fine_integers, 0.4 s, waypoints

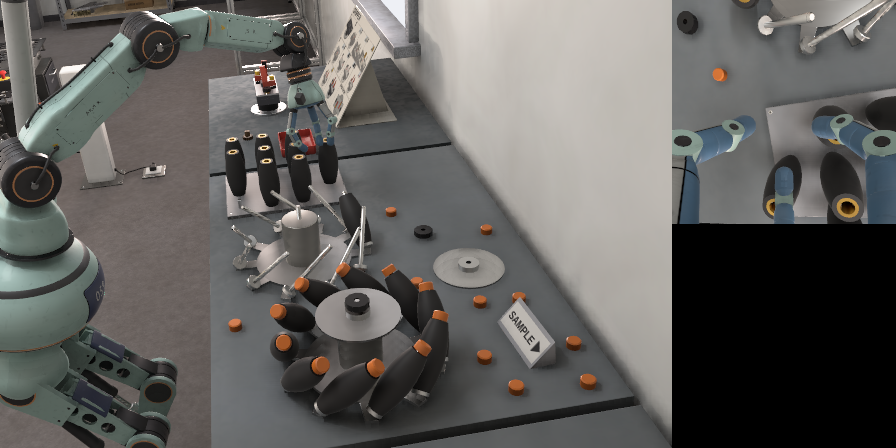R 578 228 163, 17 -31 -94, -77 55 -32, 57, tips 0 -37 147, 31 18 146, -31 18 146. Base. Camera 542 -1419 895, 3 86 -51, 99 -8 -7
57840,22777,16313,-13774,27576,-5644,5686,0,-3683,14688,3107,1824,14602,-3148,1834,14632,0,0,0

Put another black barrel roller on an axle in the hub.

52371,37521,16325,-16746,26694,-461,5737,0,-3683,14694,3207,1824,14701,-3181,1859,14618,0,0,0
